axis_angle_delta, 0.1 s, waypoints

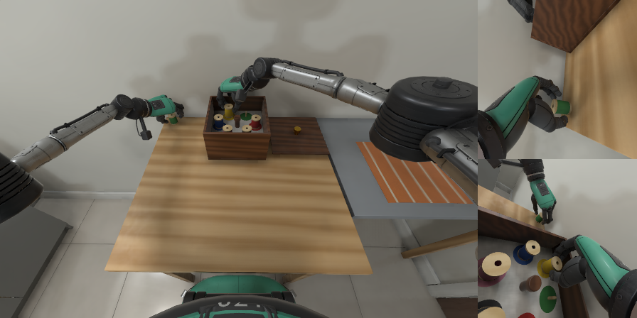R 683 33 106, 20 7 -98, 51 85 16, 24, tips 14 27 124, 24 67 125, 6 66 125, -10 43 56, -22 42 51. L 721 269 28, 52 9 -85, -48 85 -21, 45, tips 15 -17 124, 24 -77 125, 6 -77 125, -10 -40 66, -21 -39 59. Base. Head 0 45. Camera 130 0 500, 62 0 -78, 0 -100 0

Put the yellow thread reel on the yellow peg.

right position: -0.1 0.0 -0.4; rotation: -0.97 0.15 0.21 0.5; gripper: 1.0; thumb: 0.1 1.2 -0.3; index: -0.1 -0.7 -0.2; middle: 0.0 -0.4 -0.2; ring: 0.0 0.0 0.0; little: 0.1 -0.1 0.1
left position: 0.0 0.0 0.0; rotation: 0.91 0.31 0.27 0.3; gripper: 4.5; thumb: 0.0 0.0 0.0; index: 0.0 0.0 0.0; middle: 0.0 0.0 0.0; ring: 0.0 0.0 -0.1; little: 0.0 0.0 0.0
base: 0.0 0.0 0.0
head: -0.4 -1.0
